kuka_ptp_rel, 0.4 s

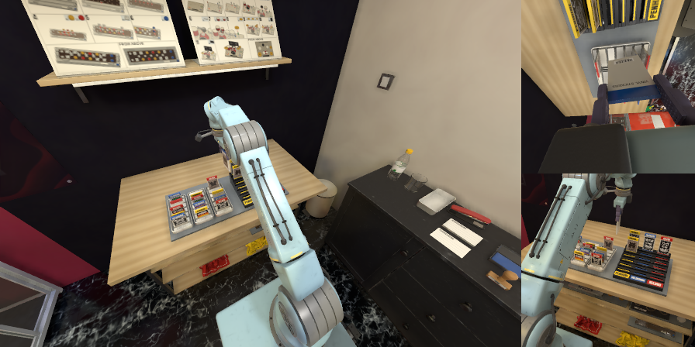R joints -1 47 -5 54 -22 94 51, 709 -9 286, 1 3 -100, -99 -11 -1, 57. Torso joints 584. Base. Camera 15 146 740, 67 -35 -65, -46 -89 0

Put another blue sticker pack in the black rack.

PTP_REL {A1 9.68, A2 -0.01, A3 7.90, A4 1.36, A5 -6.21, A6 -0.15, A7 -42.62}
GRIP(54.9)
